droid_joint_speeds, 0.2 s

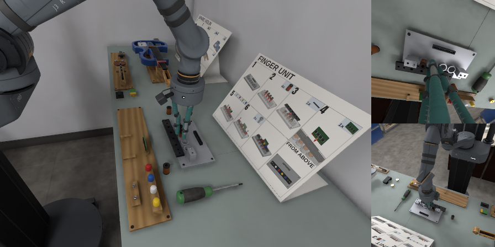R joints 34 -38 49 97 -11 41 -67, 586 -63 43, -1 0 -100, 87 -49 -1, 19. Torso joints 820. Base. Camera 405 -547 493, 29 73 -62, 95 -30 8

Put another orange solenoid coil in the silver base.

[0.00, 0.00, 0.03, 0.00, 0.01, -0.04, 0.01, 0.93, 0.000, 0.000, 0.000, 0.00]
